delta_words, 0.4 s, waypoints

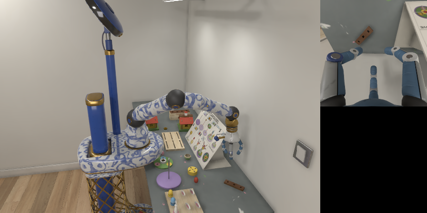R 402 771 1134, 10 99 -3, 35 -1 94, 59, tips 0 -38 146, 32 19 147, -32 19 146. Base. Camera 953, 0 39 92, 100 1 0

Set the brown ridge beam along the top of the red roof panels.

R right 24 down 134 near 54 tipaway 3 cw 15 tipleft 5 close 1t500500500i500500500m500500500 B500500500
